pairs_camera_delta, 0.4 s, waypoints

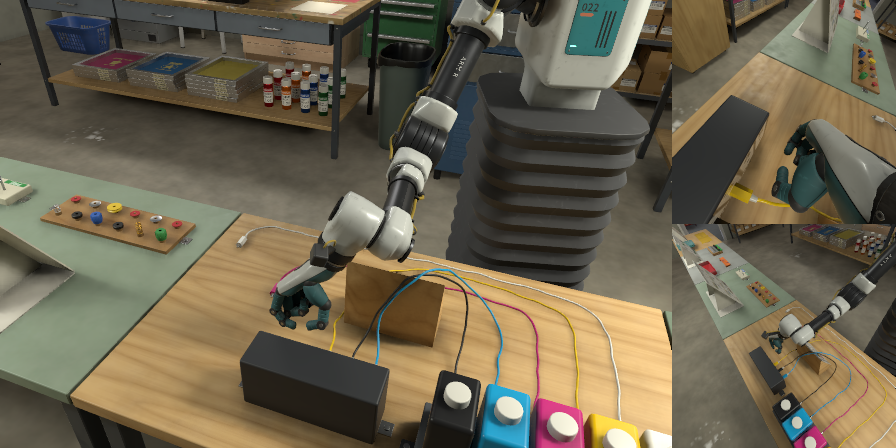R -56 184 858, 8 97 24, -92 -2 39, 9, tips 17 31 105, 17 65 108, 7 44 69, -10 41 59, -22 41 54. Base. Camera 703, 3 -82 -56

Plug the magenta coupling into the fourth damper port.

position x=-43 y=-65 z=+132 rotation rx=+2.6 ry=-6.6 rz=+6.8 grip=+1 thumb thumb_x=+1 thumb_y=-1 thumb_z=+0 index index_x=-1 index_y=+0 index_z=+0 middle middle_x=+0 middle_y=+0 middle_z=+4 ring ring_x=+0 ring_y=-1 ring_z=+6 little little_x=+1 little_y=-1 little_z=+5 | base forward=+0 left=+0 turn_left=+0.0
